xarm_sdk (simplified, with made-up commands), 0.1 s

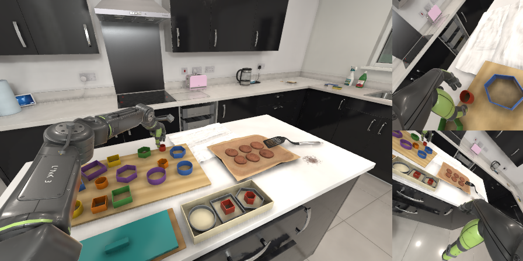R 449 -229 1198, 0 0 -100, 76 65 0, 96, tips 15 -12 123, 21 106 124, 4 106 125, -13 107 122, -28 104 102. L 617 571 1008, 0 -1 -100, -90 -44 0, 43, tips 15 -18 125, 24 -76 125, 7 -76 125, -10 -40 66, -21 -39 60. Base. Camera 102 49 1441, 76 46 -46, 52 -86 0
right.set_servo_cartesian([448.8, -229.4, 1197.6, 180.0, -0.2, 130.3])
right.set_gripper_position(850)
right.move_thumb(14.9, -12.1, 123.1)
right.move_index(21.1, 105.7, 124.2)
right.move_middle(4.0, 106.3, 125.3)
right.move_ring(-12.5, 106.7, 121.6)
right.move_little(-28.1, 104.4, 102.2)
left.set_servo_cartesian([617.2, 571.3, 1008.0, 179.9, -0.6, -64.2])
left.set_gripper_position(383)
left.move_thumb(15.1, -17.7, 124.5)
left.move_index(23.7, -75.6, 125.2)
left.move_middle(6.7, -76.2, 125.1)
left.move_ring(-9.7, -40.0, 66.2)
left.move_little(-20.9, -39.1, 59.9)
base.move(0.0, 0.0, 0.0)

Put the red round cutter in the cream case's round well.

right.set_servo_cartesian([448.8, -229.5, 1197.7, 179.9, -0.2, 130.3])
right.move_thumb(14.9, -12.0, 123.1)
left.set_servo_cartesian([617.6, 571.5, 1007.8, 179.9, -0.5, -64.3])
left.set_gripper_position(385)
left.move_thumb(14.8, -18.0, 124.5)
left.move_index(23.7, -75.6, 125.1)
left.move_middle(6.7, -76.3, 125.1)
left.move_ring(-9.7, -39.9, 65.7)
left.move_little(-21.0, -39.1, 59.5)
base.move(-0.2, 0.0, 0.0)
